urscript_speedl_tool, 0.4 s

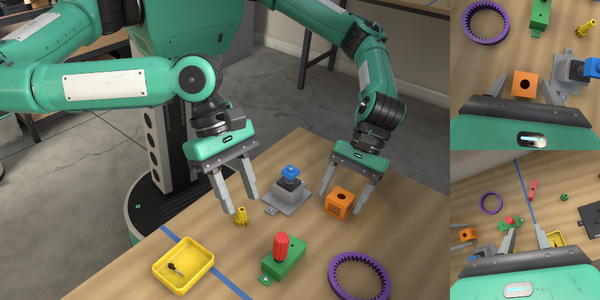R 25 439 427, 32 86 -39, -78 1 -62, 42. L 256 592 576, -35 85 -39, -75 -1 66, 74. Base. Camera 630, 0 62 79, 100 0 0

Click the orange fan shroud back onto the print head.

speedl(in_tool([0.000, 0.000, 0.000, 0.00, 0.00, 0.00]), a=5) # right
rq_move(158) # right
speedl(in_tool([-0.017, -0.001, 0.027, 0.00, 0.00, 0.00]), a=5) # left
rq_move(83) # left
set_base([0.000, 0.000, 0.000])
